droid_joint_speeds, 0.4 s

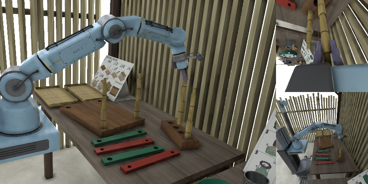R joints 14 53 12 49 -47 77 -150, 762 -162 1055, 21 -27 -94, 78 62 0, 19. Torso joints 538. Base. Camera -93 -967 1308, 56 78 -28, 82 -57 8

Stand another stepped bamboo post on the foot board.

[-0.33, 0.06, 0.00, -0.14, -0.06, 0.12, 0.02, 1.00, 0.000, 0.000, 0.000, 0.000]
